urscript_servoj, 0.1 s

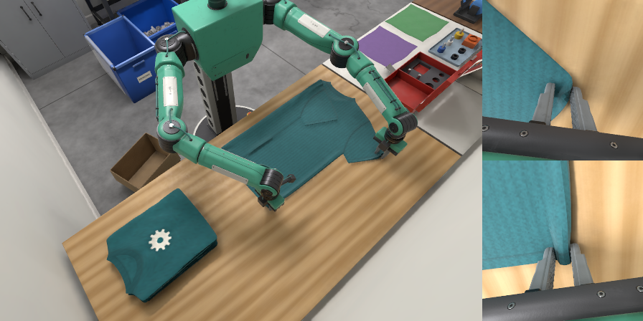R joints 87 29 -100 64 -87 80 -62, 737 -238 834, -2 -1 -100, 99 11 -2, 21. L joints 85 15 -103 25 102 -81 -75, 821 287 834, -3 -1 -100, 100 9 -3, 22. Torso joints 582. Base. Camera 1074 -505 1900, -46 23 -86, 55 83 -7
servoj([1.5153, 0.5076, -1.7458, 1.1149, -1.5194, 1.3887, -1.0738]) # right
rq_move(206) # right
servoj([1.4896, 0.2550, -1.8007, 0.4327, 1.7841, -1.4207, -1.3104]) # left
rq_move(205) # left
set_torso([0.582])
set_base([0.000, 0.000, 0.0000])

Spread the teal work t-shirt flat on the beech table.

servoj([1.5121, 0.5163, -1.7481, 1.1311, -1.5225, 1.3832, -1.0655]) # right
rq_move(215) # right
servoj([1.4903, 0.2767, -1.8022, 0.4773, 1.7798, -1.4122, -1.2891]) # left
rq_move(212) # left
set_base([0.000, 0.000, -0.0004])
